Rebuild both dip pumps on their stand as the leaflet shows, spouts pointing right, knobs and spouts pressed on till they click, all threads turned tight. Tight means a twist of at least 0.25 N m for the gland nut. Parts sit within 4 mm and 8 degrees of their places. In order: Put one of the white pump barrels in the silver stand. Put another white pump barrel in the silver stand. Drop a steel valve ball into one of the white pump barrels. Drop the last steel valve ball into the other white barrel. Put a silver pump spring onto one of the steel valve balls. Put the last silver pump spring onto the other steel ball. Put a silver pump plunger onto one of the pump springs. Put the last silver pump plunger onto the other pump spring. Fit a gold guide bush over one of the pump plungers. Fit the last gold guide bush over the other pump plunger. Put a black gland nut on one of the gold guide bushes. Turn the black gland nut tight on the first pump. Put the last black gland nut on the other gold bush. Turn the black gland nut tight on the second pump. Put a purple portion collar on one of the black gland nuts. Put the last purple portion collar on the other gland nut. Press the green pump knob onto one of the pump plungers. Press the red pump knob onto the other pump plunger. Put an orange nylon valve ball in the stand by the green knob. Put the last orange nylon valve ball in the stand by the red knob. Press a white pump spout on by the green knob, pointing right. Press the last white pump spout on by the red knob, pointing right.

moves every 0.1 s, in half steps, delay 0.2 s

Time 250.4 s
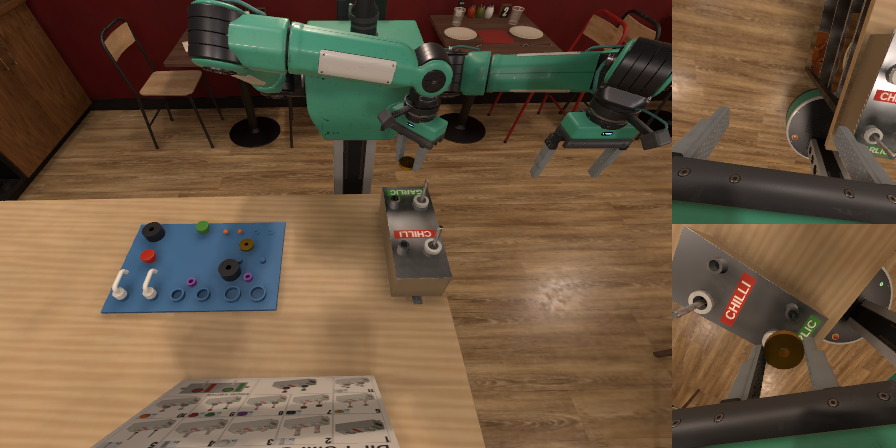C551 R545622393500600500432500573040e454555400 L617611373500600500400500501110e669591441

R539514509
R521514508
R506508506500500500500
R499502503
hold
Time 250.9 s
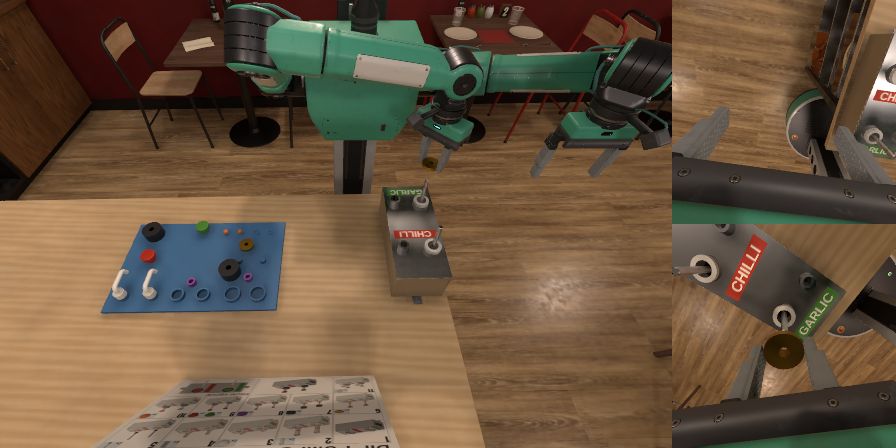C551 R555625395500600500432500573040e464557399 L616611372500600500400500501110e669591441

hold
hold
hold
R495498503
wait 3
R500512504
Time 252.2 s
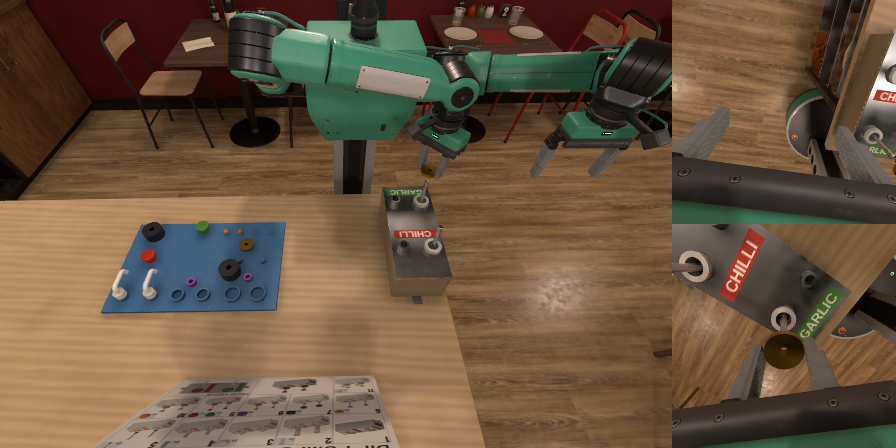C551 R556634396500600500432500573040e465560397 L617611373500600500400500501110e669591441

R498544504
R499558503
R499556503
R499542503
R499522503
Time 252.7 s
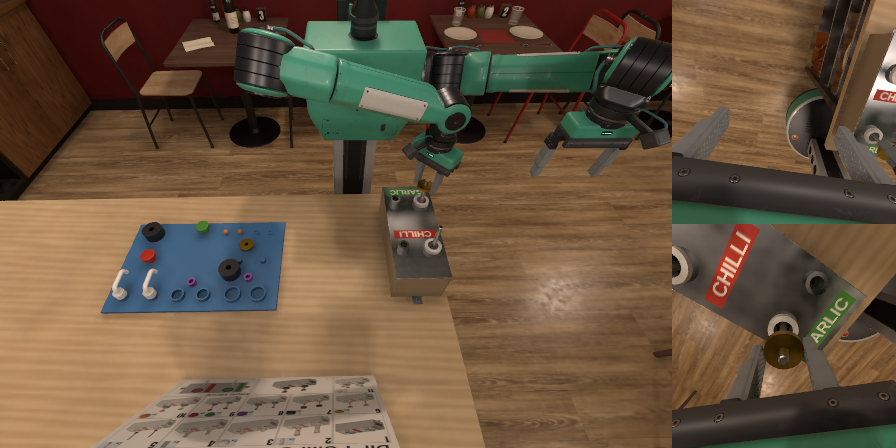C551 R556647396500600500432500573040e468565395 L617611373500600500400500501110e669591441

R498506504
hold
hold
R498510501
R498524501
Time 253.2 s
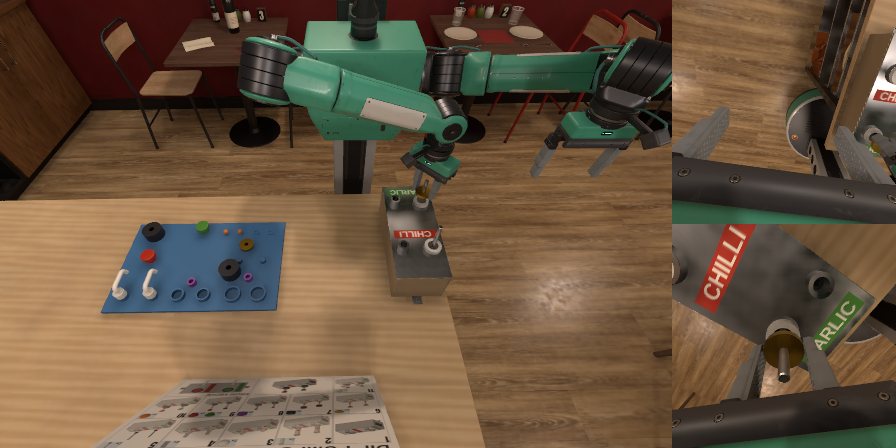C551 R556650397500600500432500573040e468566394 L616611373500600500400500501110e669591441

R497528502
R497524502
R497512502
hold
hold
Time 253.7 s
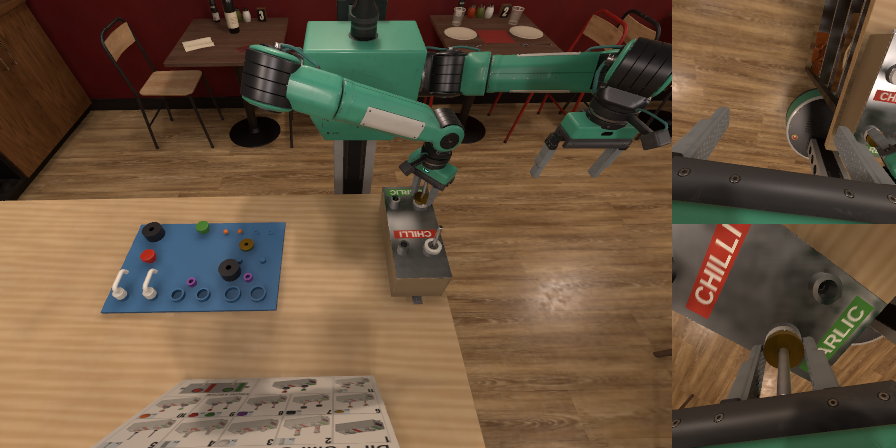C551 R556656396500600500432500573040e469569393 L617611372500600500400500501110e669591441

R498498504500500500513
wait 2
R498498501
R498496501
R498480501
R498460501
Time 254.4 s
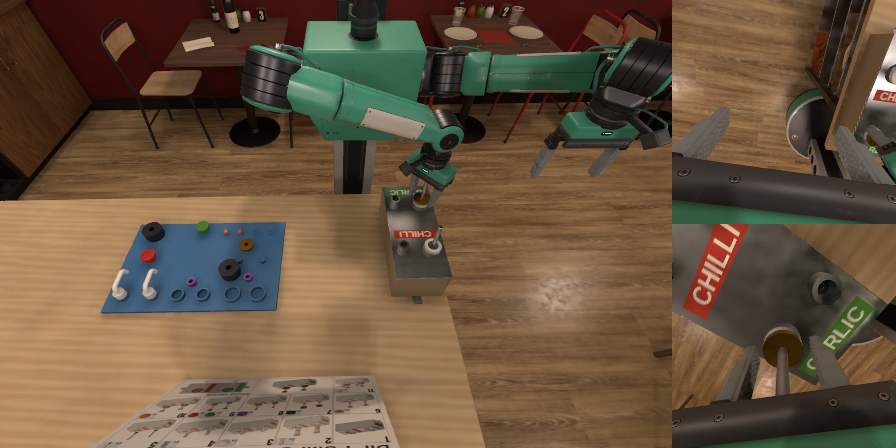C551 R556656396500600500432499573053e469569393 L617611373500600500400500501110e669591441

R497430502e490468514
R495410503e484458520
R477402500
R455414495
R423446489
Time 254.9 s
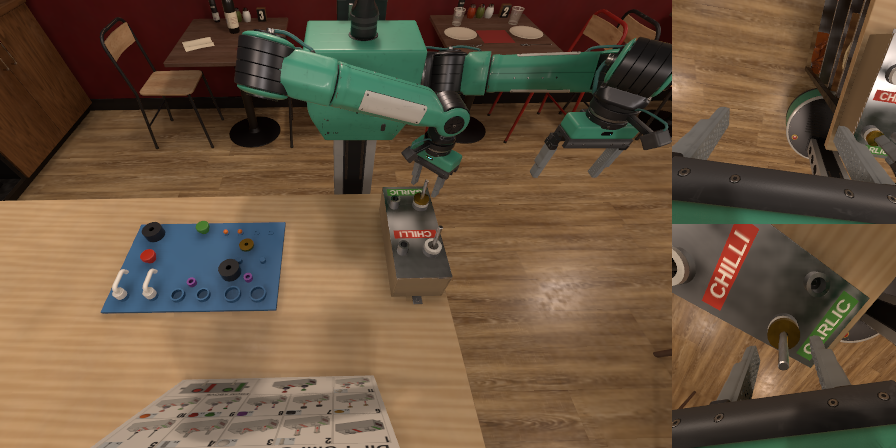C551 R556641396500600500432500573053e465561396 L617611373500600500400500501110e669591441

R397480487500500500504
R383506483e393502503
R384516485e394508508
R389522485e398516510
R389526485e398522514
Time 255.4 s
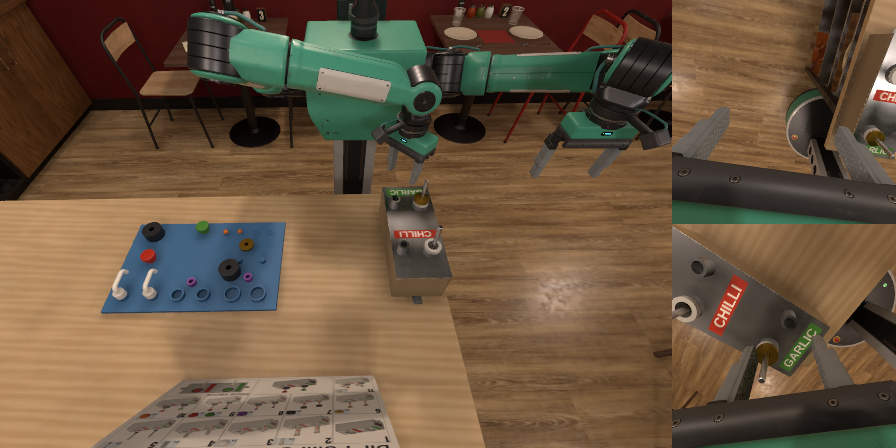C551 R533633393500600500432500573057e439559398 L616611372500600500400500501110e669591441

R389526485e400524518
R389530485e401530522
R390532486e403532526
R392534485e404536532
R392534485e407538537
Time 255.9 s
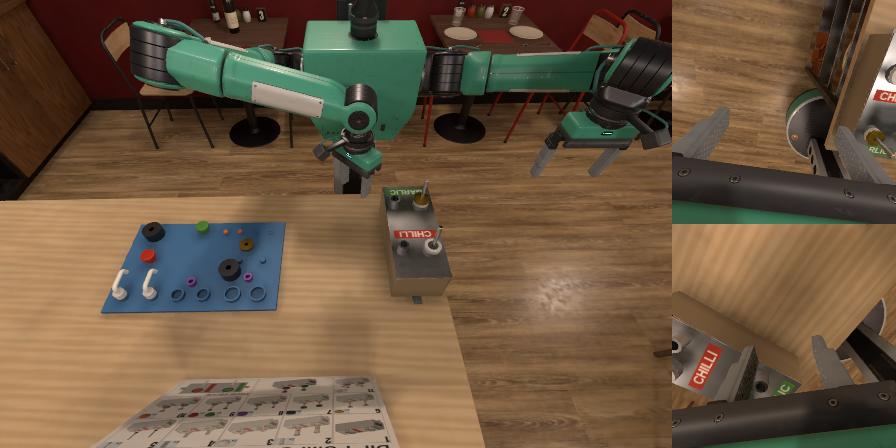C551 R504641389500600500431500573057e412565404 L616611373500600500400500501110e669591441

R392538485e411540542
R392538485e414544544
R394540486e419544548
R394542486e424544552
R394544486e431542555
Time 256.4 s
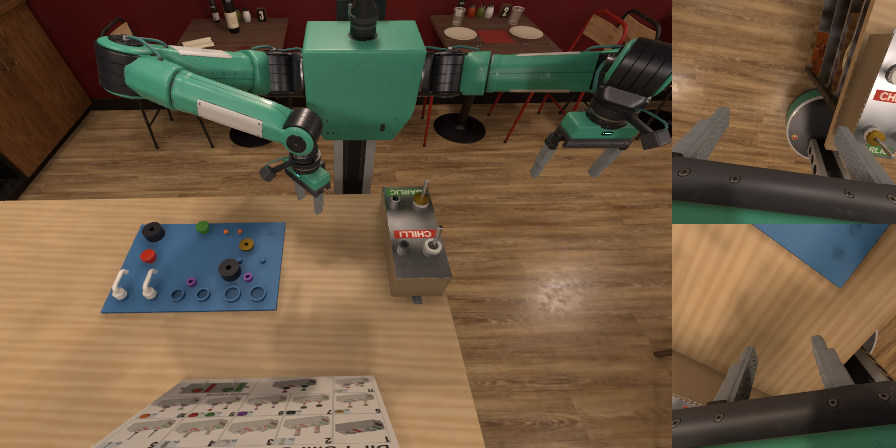C551 R476651384500600500431500573057e389576416 L616611373500600500400500501110e669591441

R396546485e435546555
R399548485e441548553
R404550487e451544550
R413548489e460536546
R430544490e472530534
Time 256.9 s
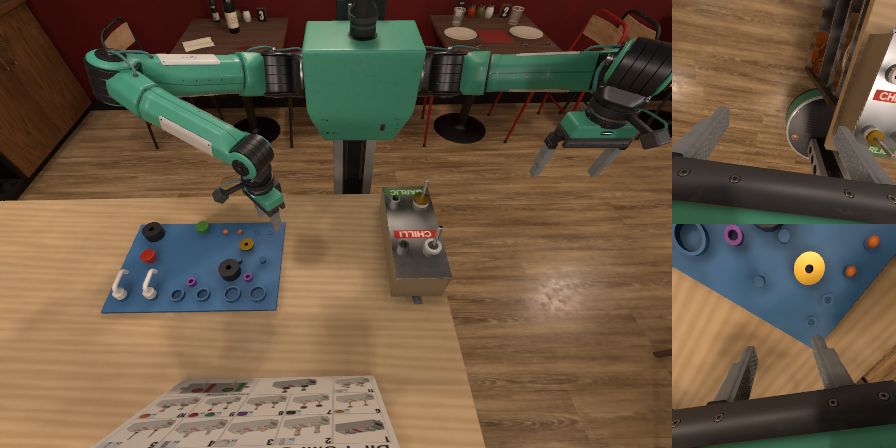C551 R449663381500600500431500573057e372588431 L616611373500600500400500501110e669591441

R445540492e480524524
R466532495
R481526500
R493512500
R498504501499500498500
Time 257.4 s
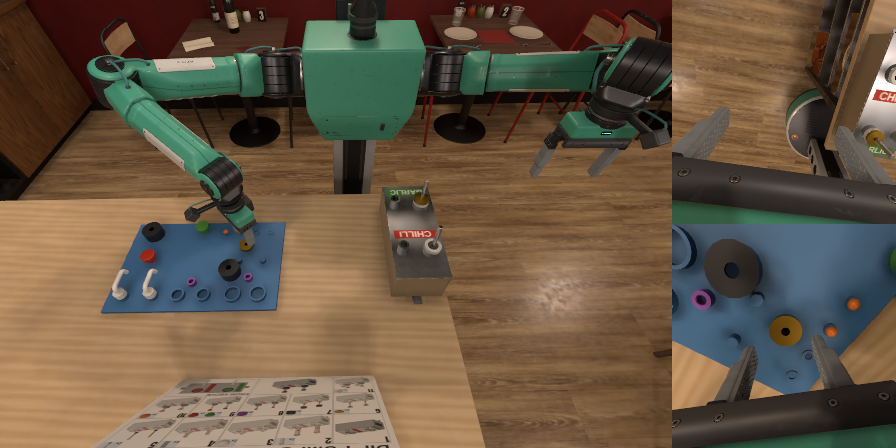C551 R434674378500600500431499573057e367594437 L616611373500600500400500501110e669591441

R501498502
hold
hold
hold
R501498502
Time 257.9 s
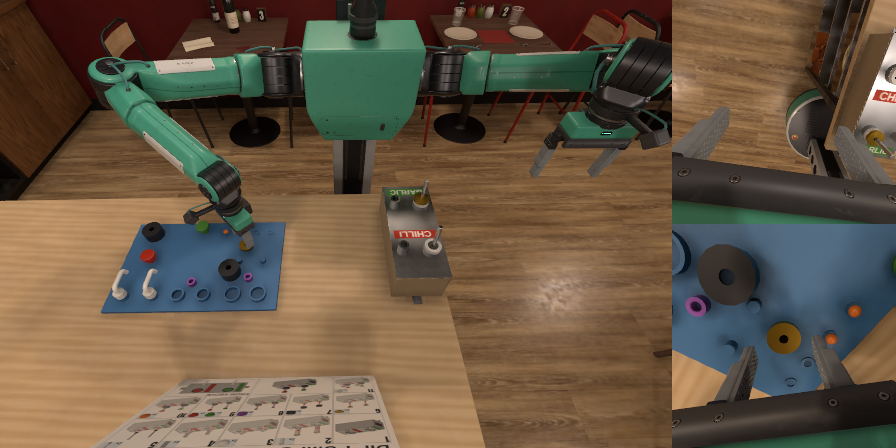C551 R434675378500600500431500573057e367595437 L616611373500600500400500501110e669591441

R503498501
hold
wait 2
R499514503
R499528503
R499536503
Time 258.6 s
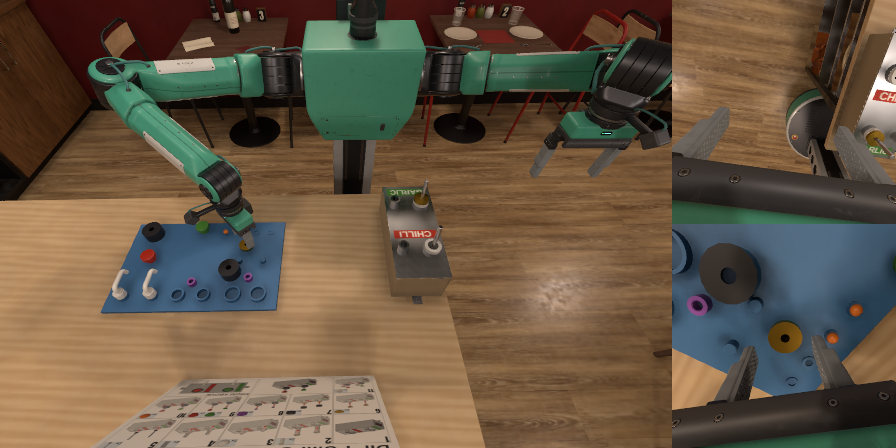C551 R434676378500600500431500573057e367595437 L616611373500600500400500501110e669591441

R501534502
R501524502
R499510503
R499502503
hold
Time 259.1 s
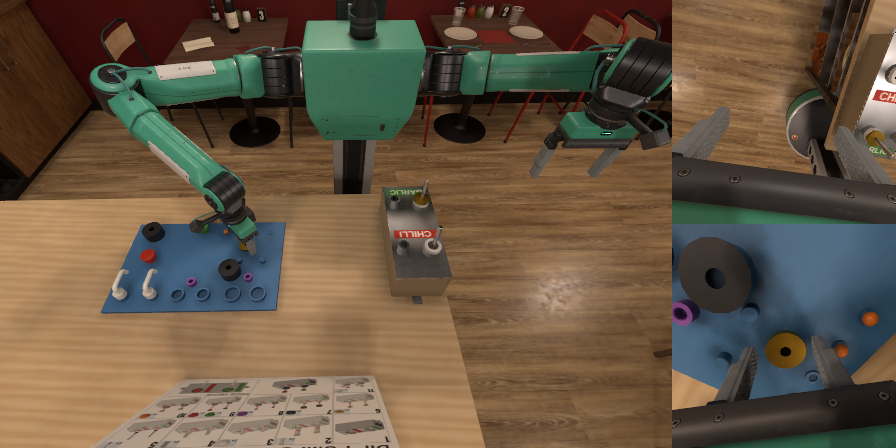C551 R434683378500600500431500573057e368597435 L616611372500600500400500501110e669591441

R500498500500500500460
R500498500500500500460
R499498503500500500460
R499498503500500500490
R499496503500500500490
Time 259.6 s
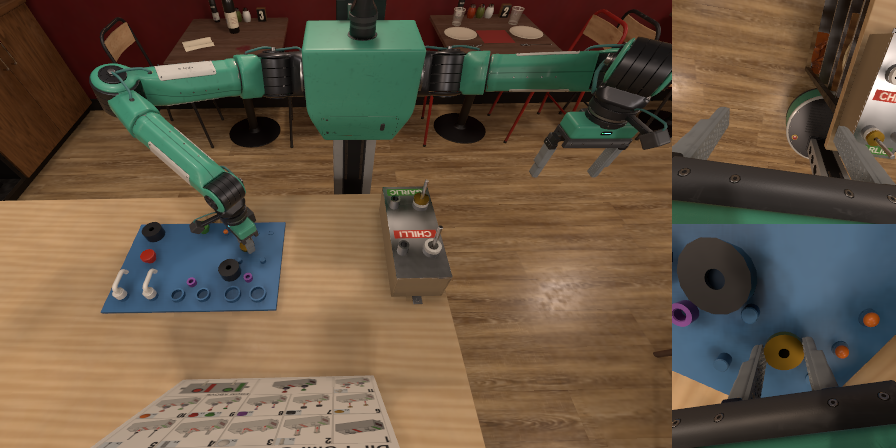C551 R434684378500600500431500573038e368597435 L616611372500600500400500501110e669591441

R501482502500500500490
R506462501
R529444498
R557432493
R580430488
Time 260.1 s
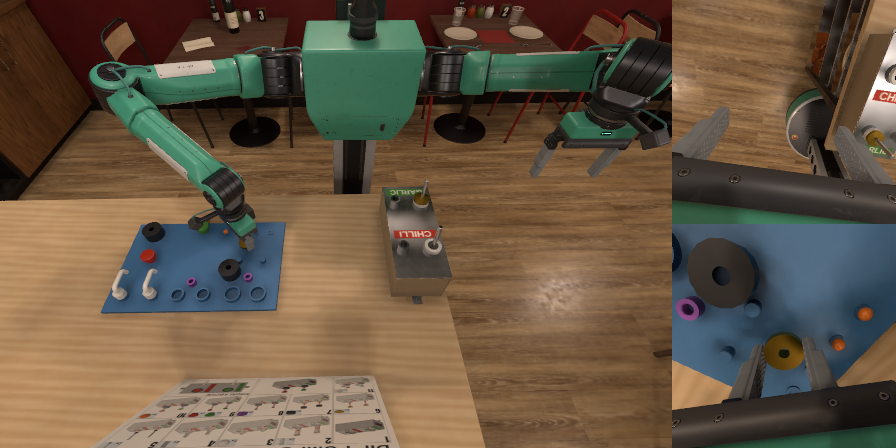C551 R437677378500600500432500573038e368595435 L616611373500600500400500501110e669591441

R591434488
R596440487
R599442488e567456434
R599444488e574454437
R599444488e576458441
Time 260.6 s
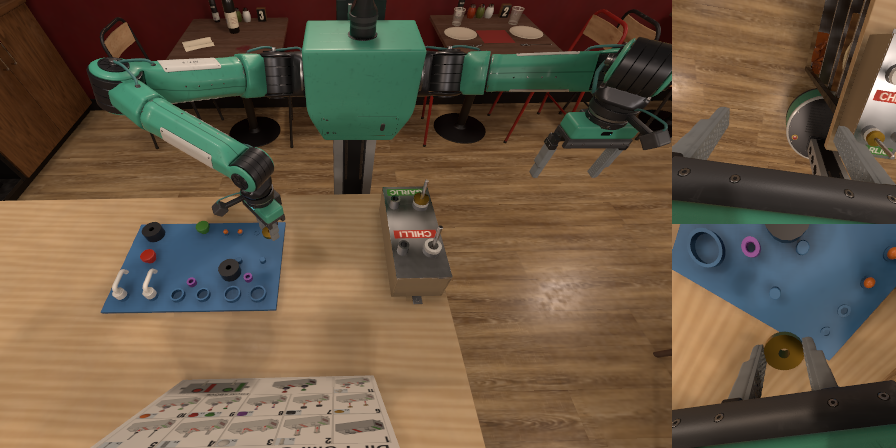C551 R460661374500600500432500573038e381585419 L616611372500600500400500501110e669591441

R600446487e580464443
R599450485e580468447
R599452485e585470451
R600450487e588470456
R600452487e590474460
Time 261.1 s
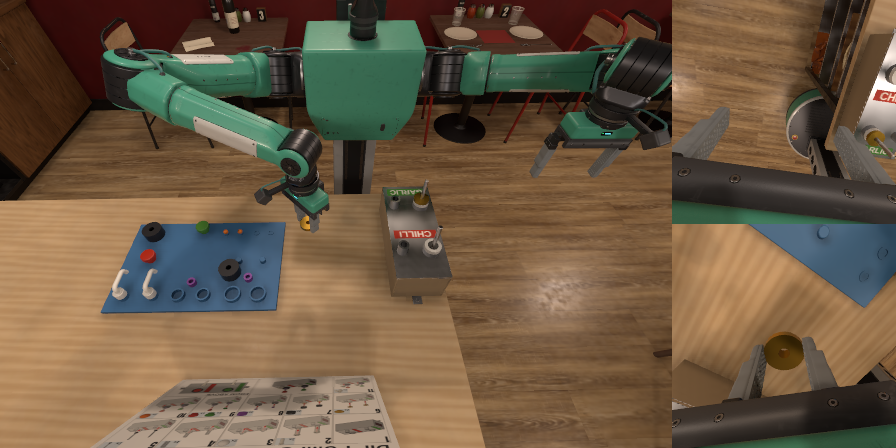C551 R486647369500600501432500573038e402575405 L616611372500600500400500501110e669591441

R600452487e593476463
R600454487e596478468
R600456487
R602458486
R602458486
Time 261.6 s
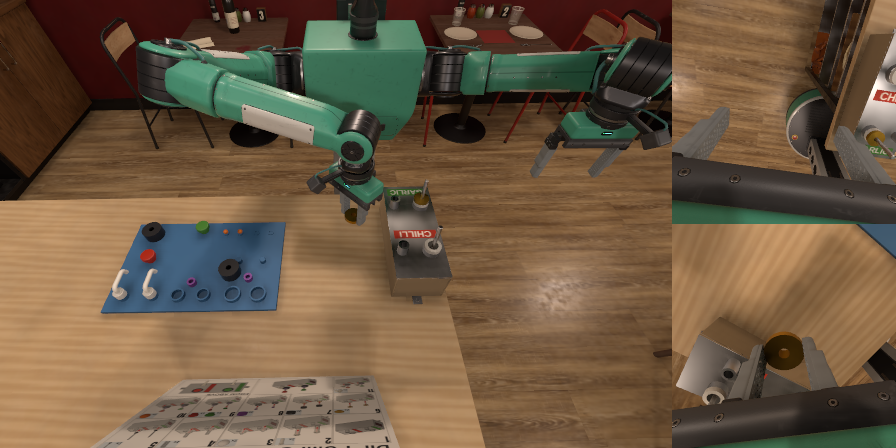C551 R513636365500600501432499573038e427568396 L617611373500600500400500501110e669591441

R602460486
R602462486e608492491
R599468488
R592474489
R578482489
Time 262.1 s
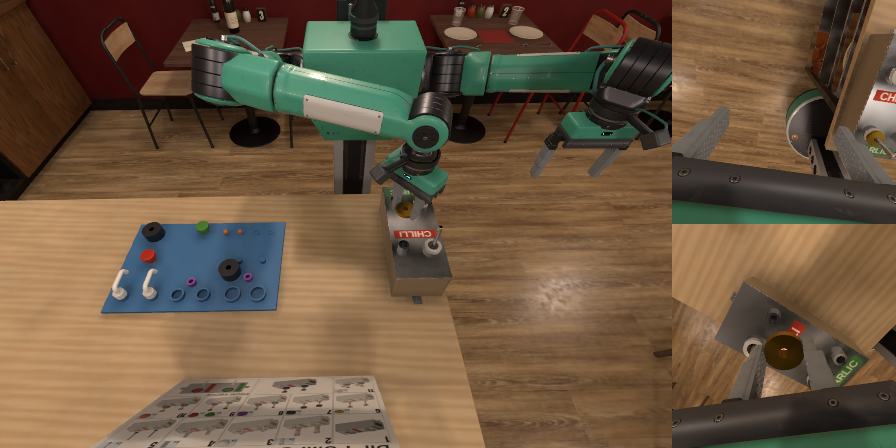C551 R540626360500600501432499573038e453566393 L617611373500600500400500501110e669591441

R563490491
R542502495
R522510498
R507508500
hold
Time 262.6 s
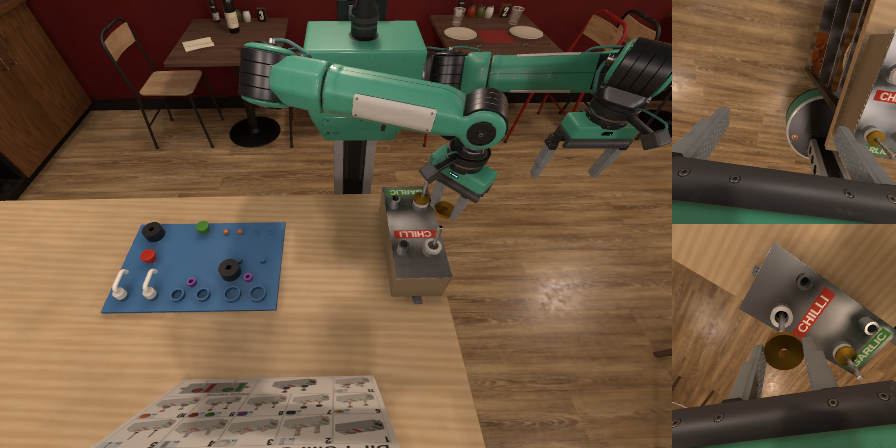C551 R555625358500600500432500573038e469568393 L617611373500600500400500501110e669591441

hold
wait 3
R495496503
hold
hold
hold
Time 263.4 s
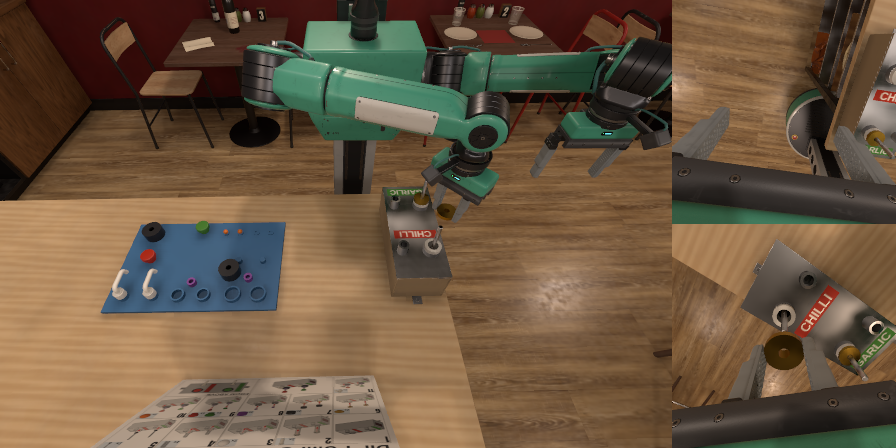C551 R555625358500600500432500573038e469568393 L617611373500600500400500501110e669591441

R500514504
R504530507
R504546507
R501548506
R498542504e506514494
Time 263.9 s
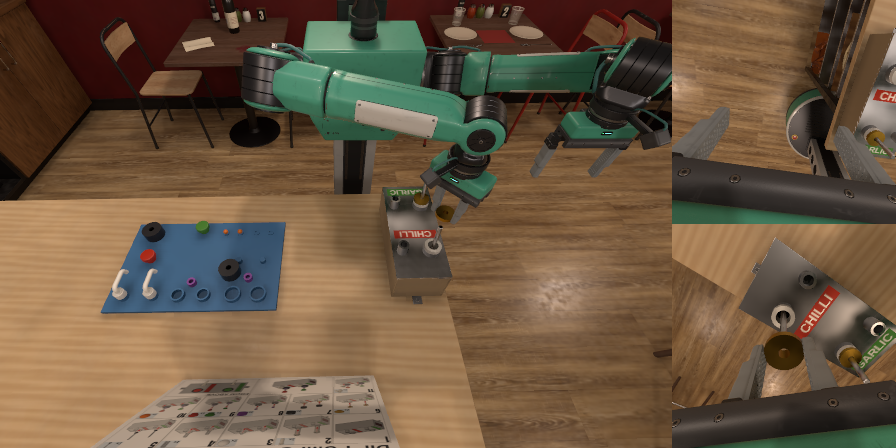C551 R556630359500600500432500573038e469571392 L617611373500600500400500501110e669591441

R497534502e507510496
R498544504e506522491
R497560502
R498556501
R498542501
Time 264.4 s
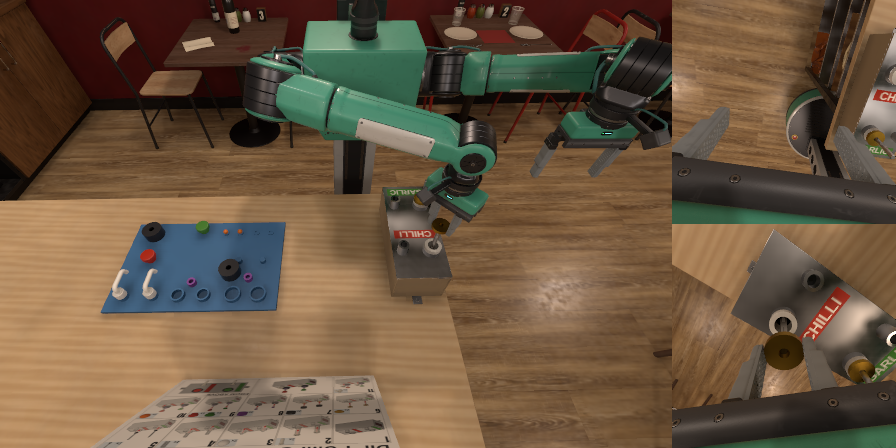C551 R556642359500600500432500573038e470576390 L616611373500600500400500501110e669591441

R498522504
hold
hold
hold
R498510501
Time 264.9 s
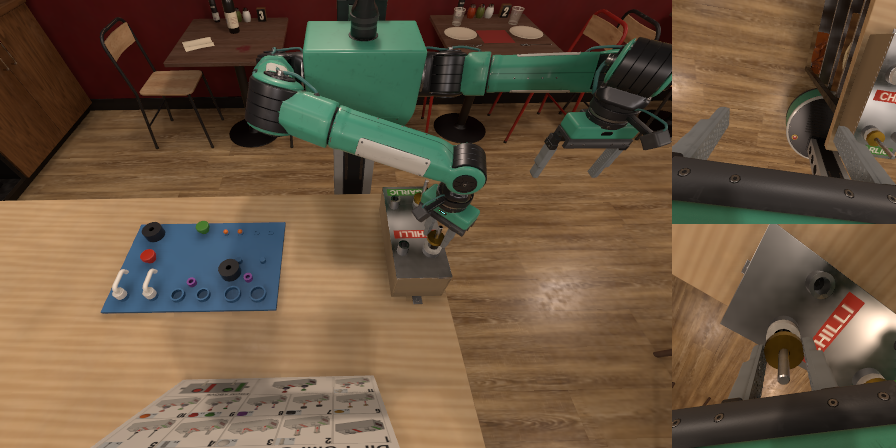C551 R556650359500600500432500573038e470579389 L617611373500600500400500501110e669591441

R498524501
R498530501
R498522501
R498512501
R498502504
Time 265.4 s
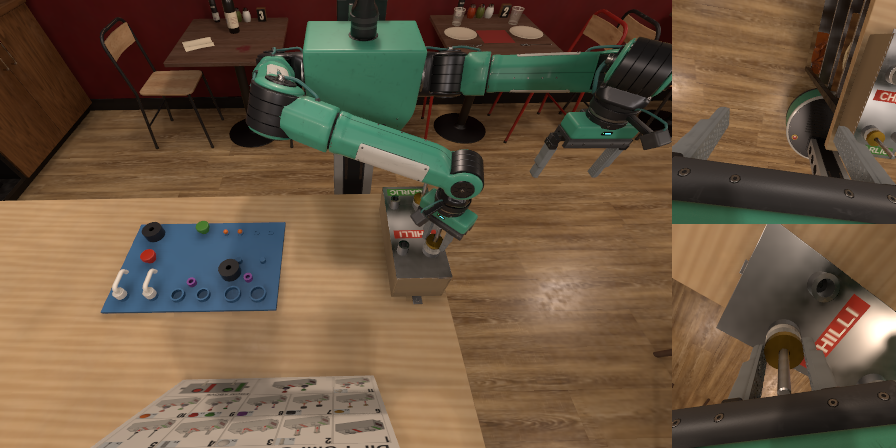C551 R557655359500600500432500573038e470582388 L617611372500600500400500501110e669591441

hold
hold
R498498501500500500515
hold
hold
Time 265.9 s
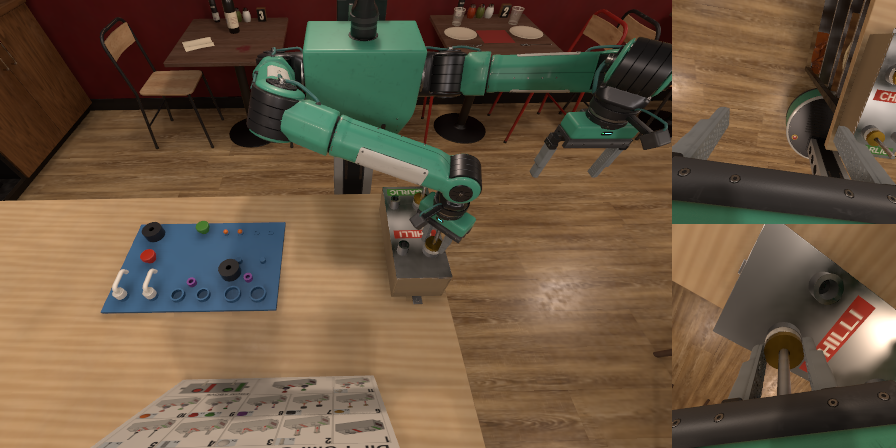C551 R557656359500600500432500573038e470582388 L616611373500600500400500501110e669591441

hold
R497496502
R497482502
R498462504
R498434504
R495412503
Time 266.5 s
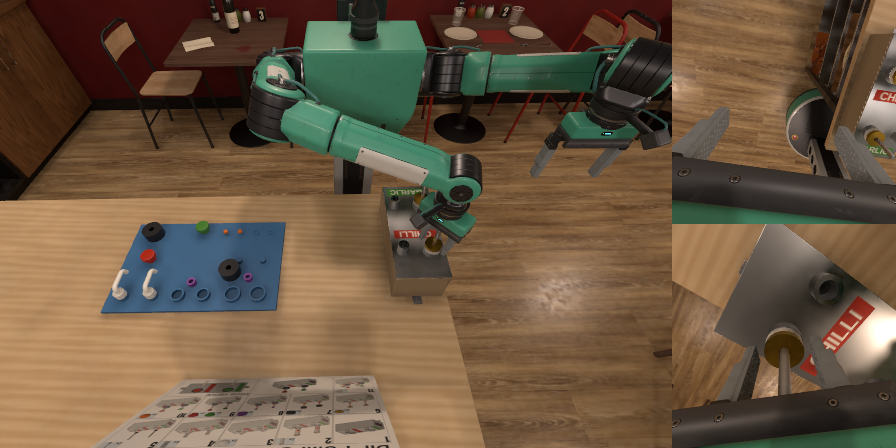C551 R556654359500600500431500573053e470580388 L617611372500600500400500501110e669591441

R482402502500494500500
R461410501500488500500e471456514
R429442500500482500500
R401474501500478500500
R387498500500476500500
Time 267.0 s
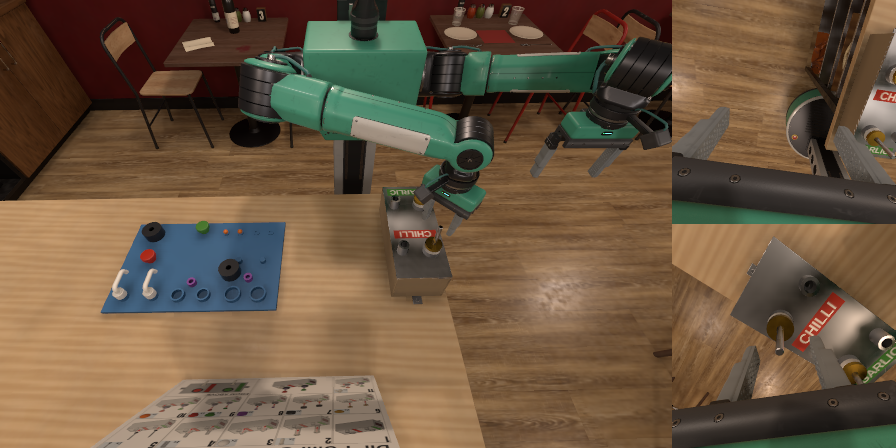C551 R551633359500600500428500569053e462570391 L617611373499600500400499501110e669591441

R387506500500478500516
R390514501501478502500
R391518502501476502500e405514510
R390522501500476500500e406514516
R390522501500476500500
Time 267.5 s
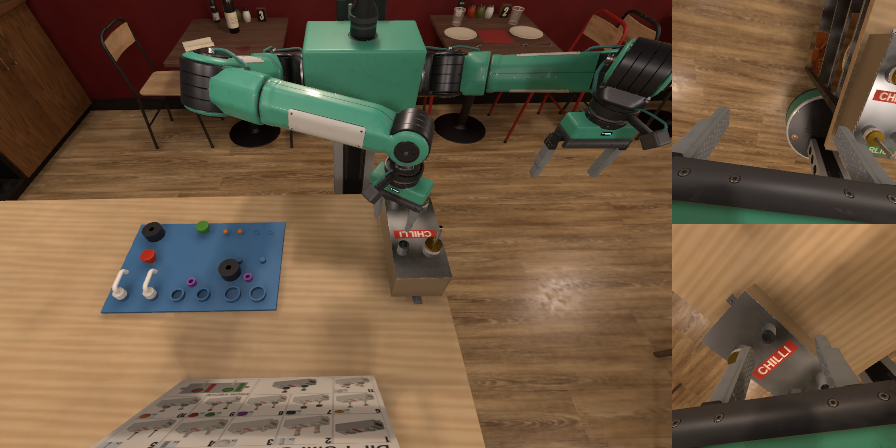C551 R523634358500600500415500552069e434572393 L616611373500600500400500501110e669591441

R391526500501476502500
R391528500501478502500
R391530500500478500500e415528530
R392530501500476500500e418524535
R394530500500476500500
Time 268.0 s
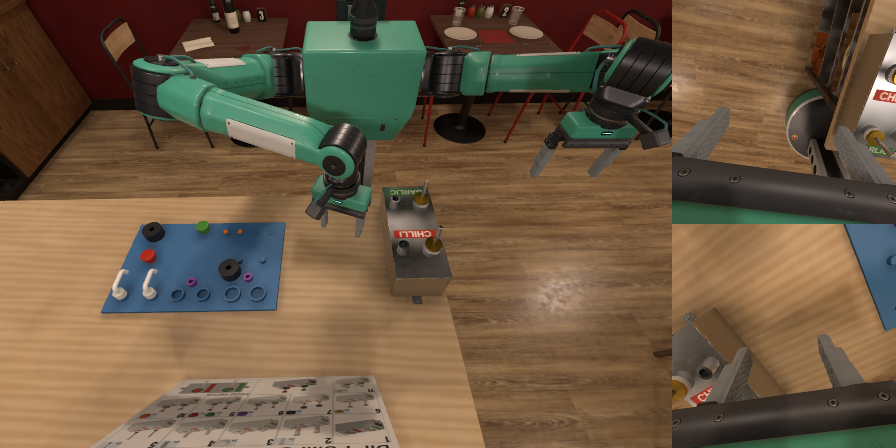C551 R495641358500600500406500533069e409578400 L616611372500600500400500501110e669591441

R394532500500478500500
R394536500500478500500
R394538500501476502500
R394538500501476502500e439532545
R396538499498476501500e444530547
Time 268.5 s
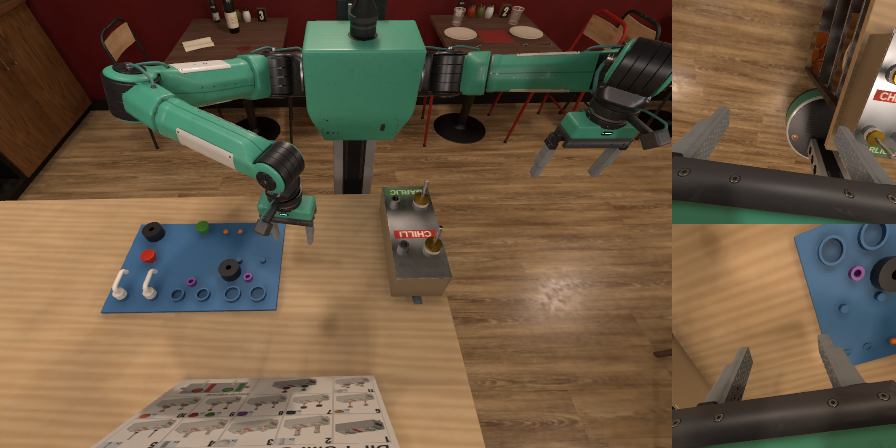C551 R468650358501600500401501512069e389587411 L616611373500600500400500501110e669591442

R398542500498476501500e445528551
R400544502500478500500
R406544500500478500500
R416542501500480500500
R432542500500484500500
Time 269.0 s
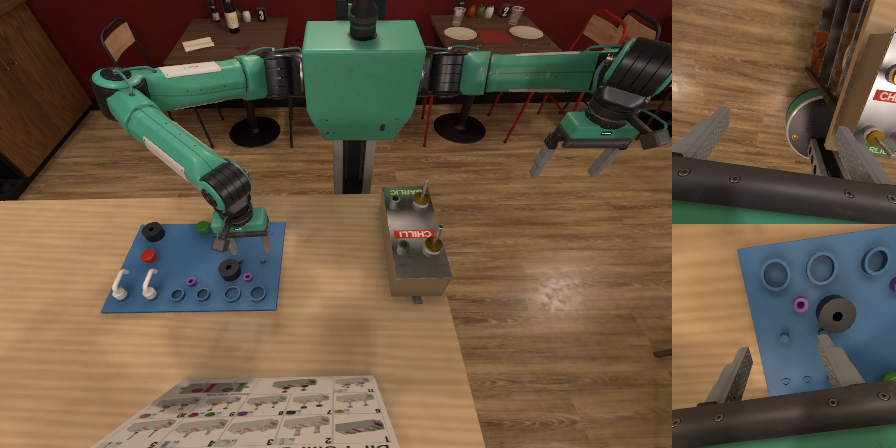C551 R441661358500600500400500491069e375595424 L616611373500600500400500501110e669591442

R449536501498488501500
R468530501499490503500
R482522502501492502500
R494512501500496500500
hold
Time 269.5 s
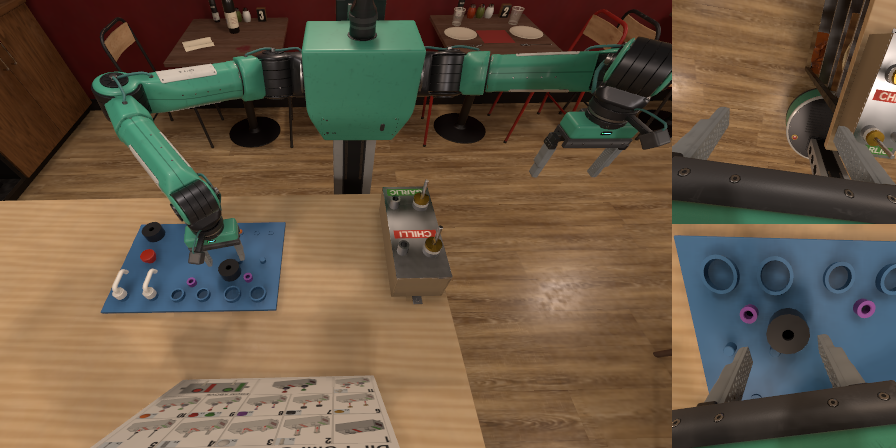C551 R427671358500600500403500478069e370600430 L616611373500600500400500501110e669591441

hold
hold
hold
R500498500
R503498501
hold
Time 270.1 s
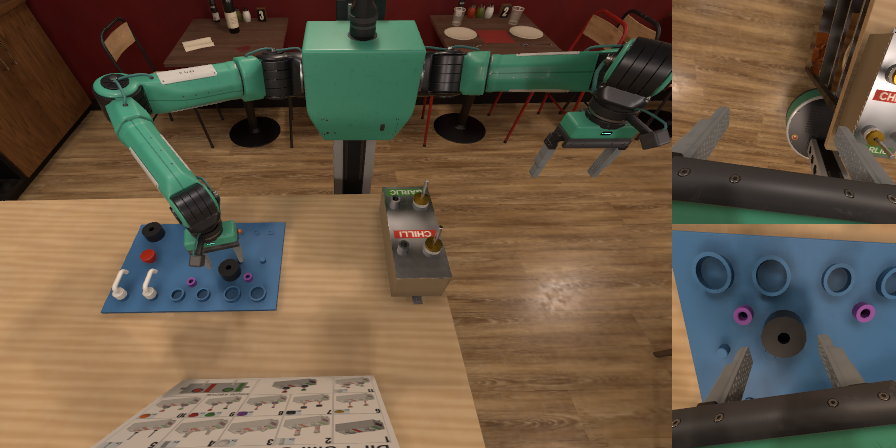C551 R426672358500600500403500477069e370600430 L616611373500600500400500501110e669591441

R501498502
hold
hold
R498516501e505500492
R498534501e507504489
R498546501
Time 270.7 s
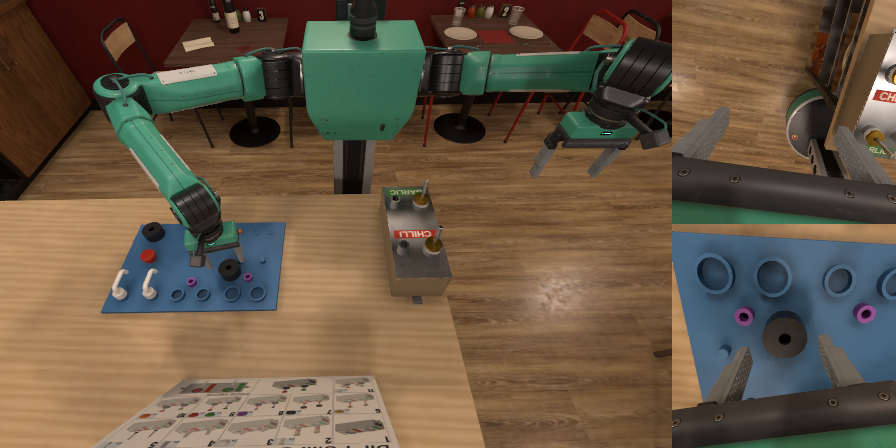C551 R427674358500600500403500477069e370600429 L616611373500600500400500501110e669591441

R499544503
R499530503
R499514503
hold
hold
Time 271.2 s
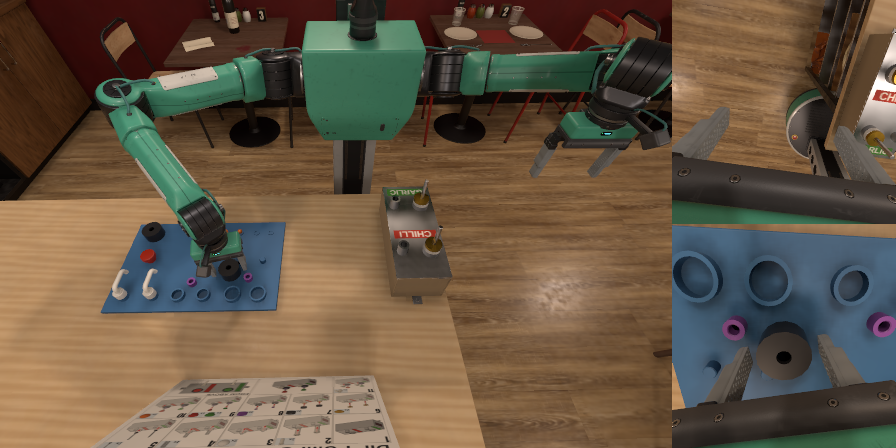C551 R426683358500600500403500477069e371603428 L616611372500600500400500501110e669591441

R501498502500500500460
R501498502500500500460
R499498503500500500460
R499498503500500500490
R499496503500500500490
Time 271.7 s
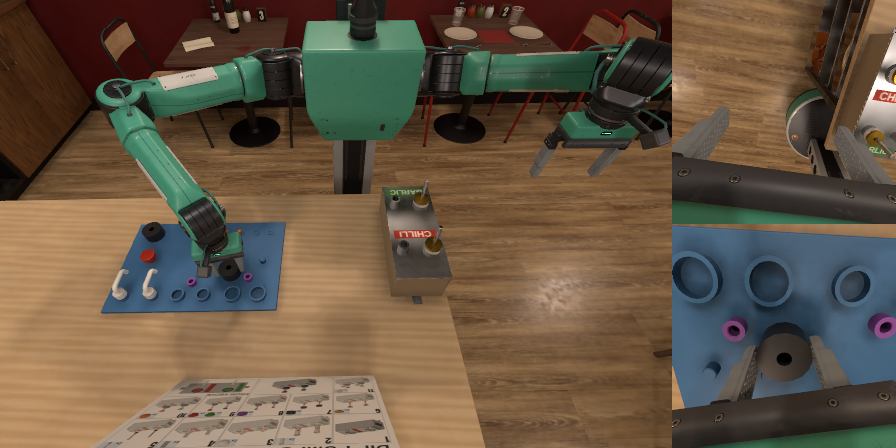C551 R426683358500600500403500477053e371603428 L616611373500600500400500501110e669591441

R501482502500500500490
R505464504500498500500
R528446511500490500500
R557436519500482500500
R580436526500476500500
R589440529500474500500e528466469
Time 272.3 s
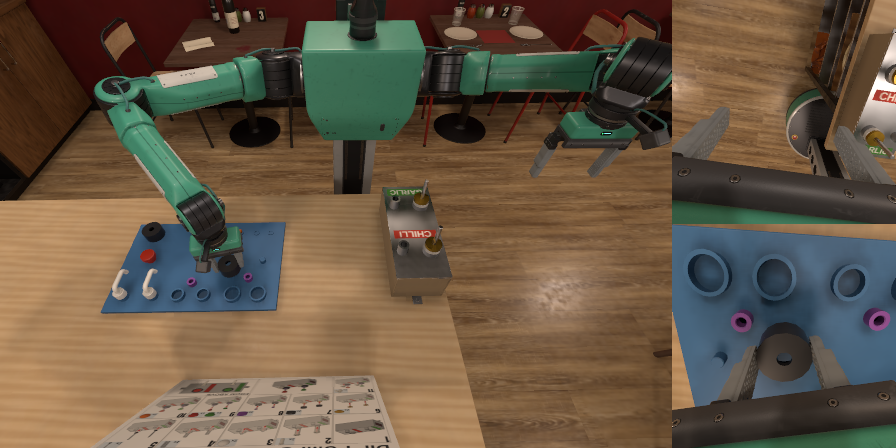C551 R430675359500600500404500472053e372600427 L616611373500600500400500501110e669591441

R596446532500472500500
R598448533500474500500
R598452533500474500500
R597454531500474500500e550470452
R596456532502474499500e556466453
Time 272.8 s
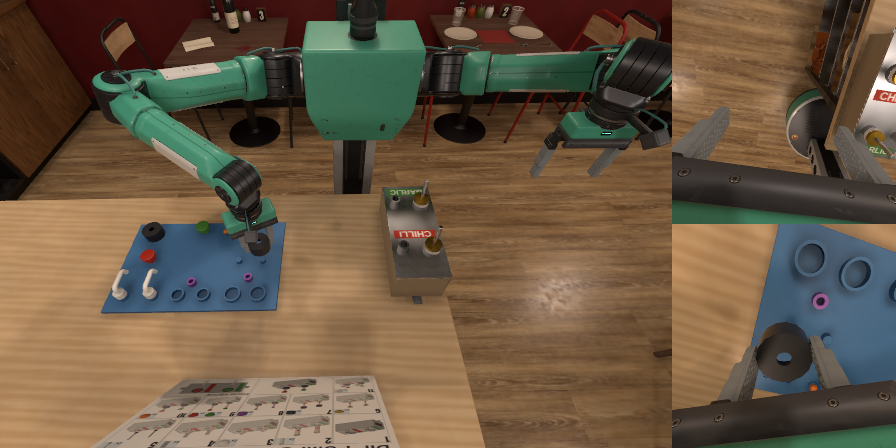C551 R454660366500600500413500451053e381592418 L616611373500600500400500501110e669591441

R598456533502474499500e560466453
R599456534500474500500e565470452
R598458533500474500500e572470453
R600460532499472498500e574472456
R598460533501474497500e578474458
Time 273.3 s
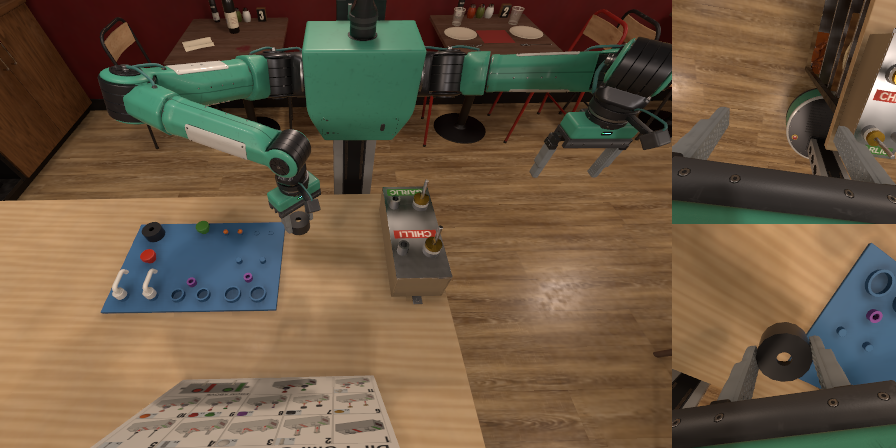C551 R480649374499600500427499432053e397583406 L616611373500600500400500501110e669591441

R599460534502474499500e583474460
R598462533500474500500e588474464
R599464534500474500500e590478467
R601464533499474498500e591480472
R599466534499474498500e594482477
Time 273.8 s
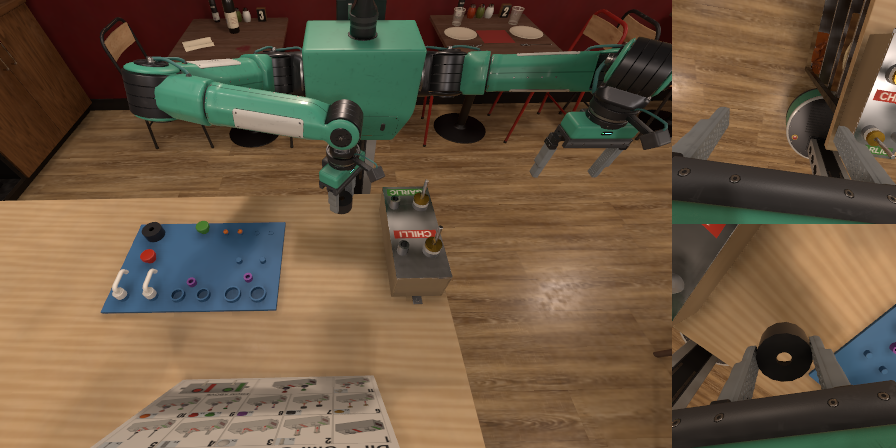C551 R507639381499600500446500416053e419575396 L617611373500600500400500501110e669591441

R601468533499474498500e596484480
R601470533502474499500e601486484
R601470533502474499500e601488488
R596474532500474500500e597494493
R587480530499476498500e591496498
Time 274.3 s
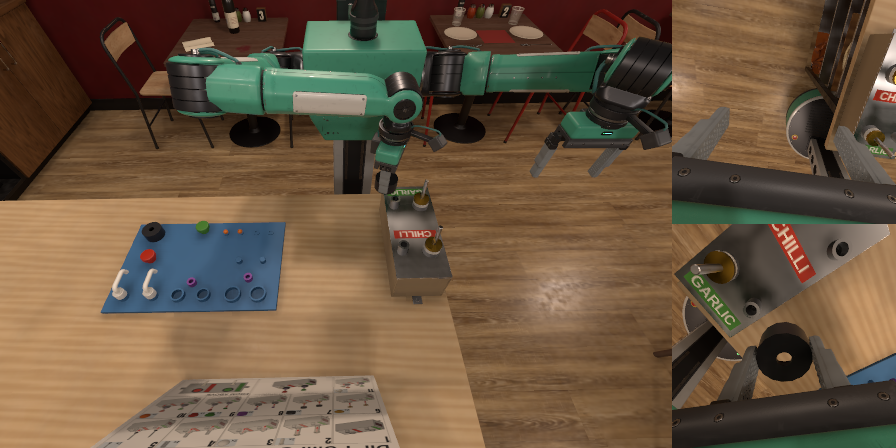C551 R534631389500600500467500406053e445570391 L617611373500600500400500501110e669591441

R574490527499482498500
R559496522499486498500
R540506515499488498500
R522510510499492498500
R508508505
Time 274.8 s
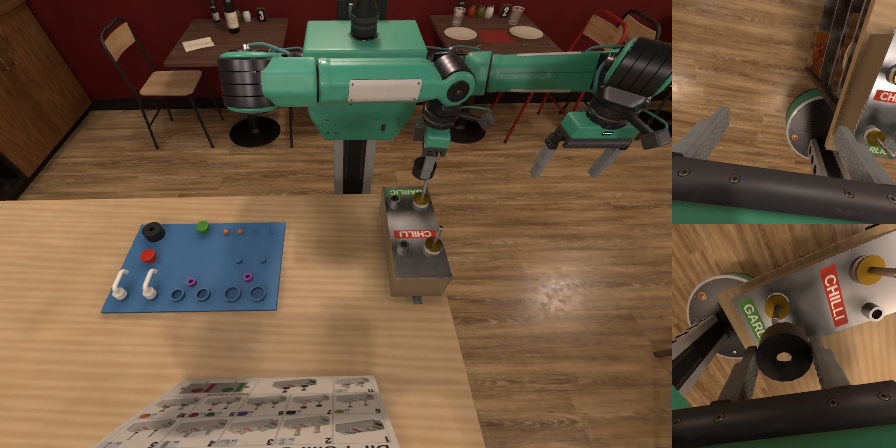C551 R555628396500600500484500401053e463570391 L617611373500600500400500501110e669591441

hold
hold
hold
hold
hold
R497498502
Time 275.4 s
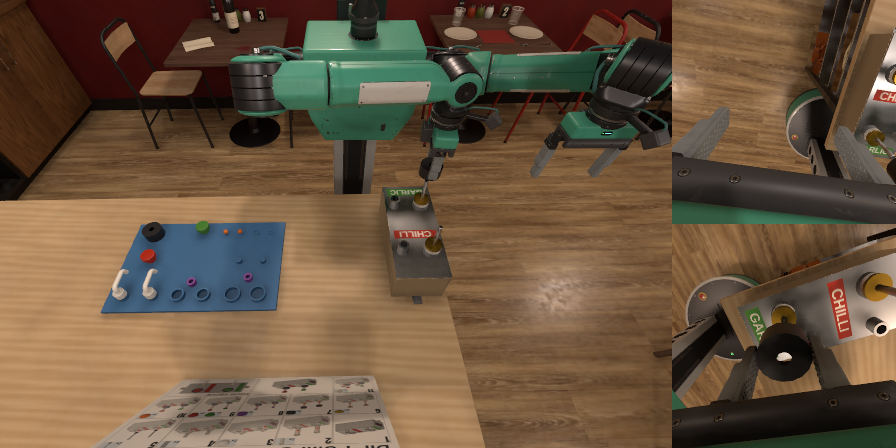C551 R557630396500600500486500401053e464571391 L617611373500600500400500501110e669591441

R495498503
hold
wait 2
R497516502
R497536502
R497564502
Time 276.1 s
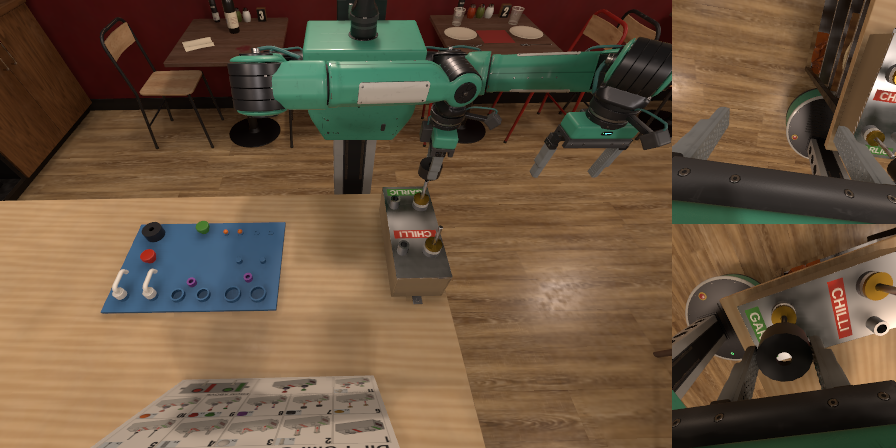C551 R556630396500600500486500401053e464572391 L617611373500600500400500501110e669591441

R498580501e508538486
R499580503e509536487
R499564503e508532490
R499548503e507524493
R499534503
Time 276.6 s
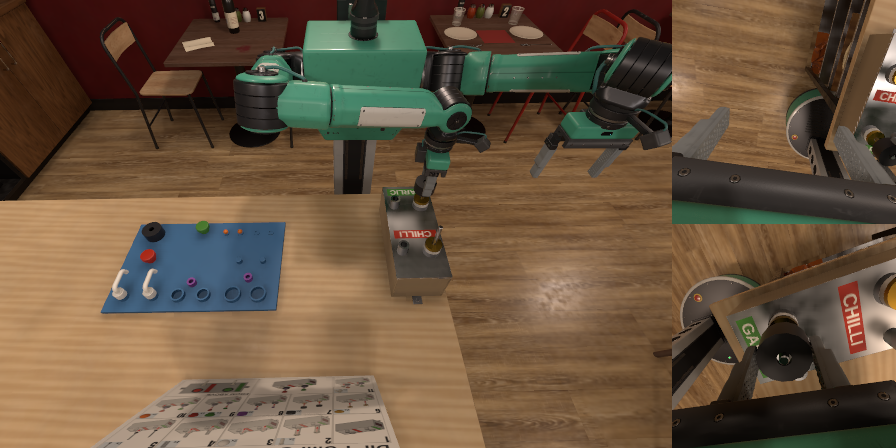C551 R556648396500600500486500401053e465580388 L617611372500600500400500501110e669591441

R499528503
R499524503
R498514501
hold
hold
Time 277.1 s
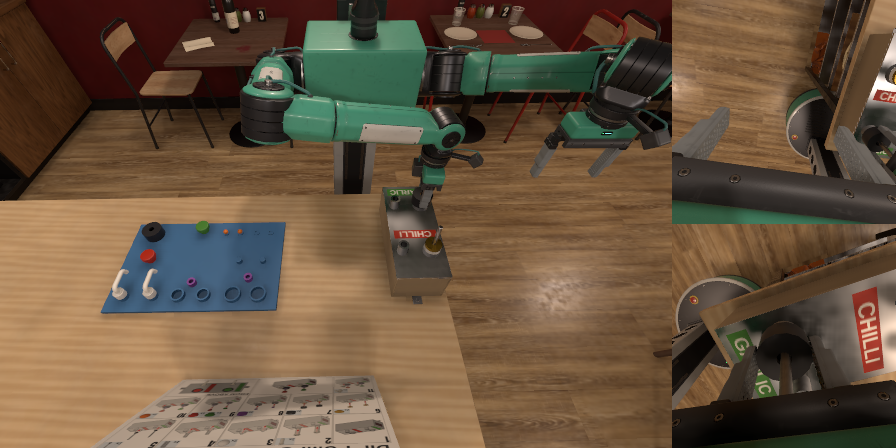C551 R557656396500600500486500401053e466583387 L617611373500600500400500501110e669591441

R497500502500514500500
R497500502500534500500
R497500502500566500500
R497500502500594500500
R497500502500608500500e506472510
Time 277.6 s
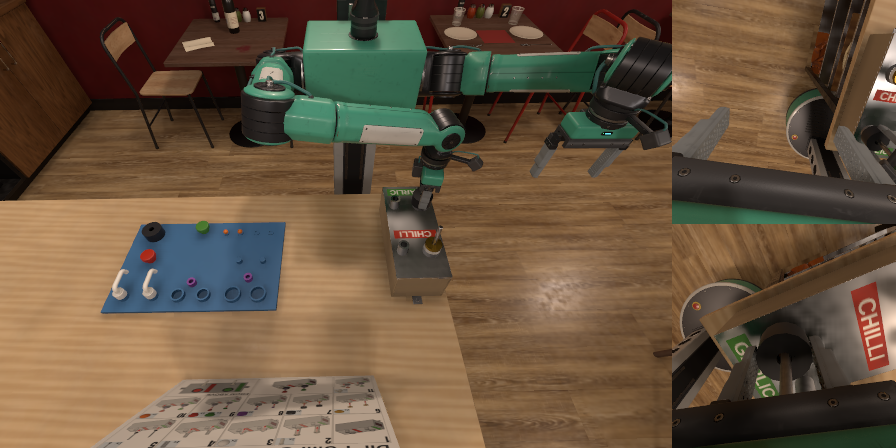C551 R557656396500600500470500404052e467582387 L617611373500600500400500501110e669591441

R497500502500610500500
R497500502500610500500
R497500502500612500500e511470514
R497500502500612500500
R497500502498610501500
